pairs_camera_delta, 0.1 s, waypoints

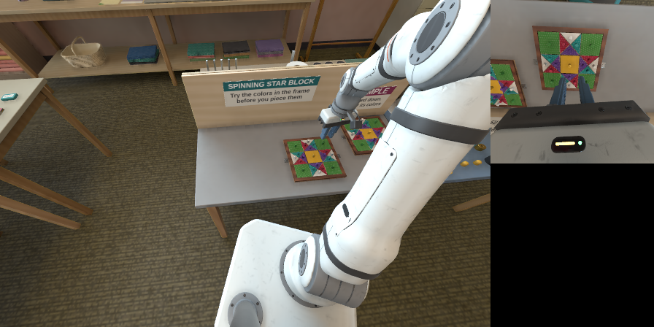R 314 -109 713, 0 53 85, -97 20 -12, 22. Base. Camera 736, 0 -54 -84

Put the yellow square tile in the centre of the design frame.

position x=+0 y=-1 z=-3 rotation rx=-0.9 ry=-0.1 rz=+0.1 | base forward=+0 left=+0 turn_left=+0.0
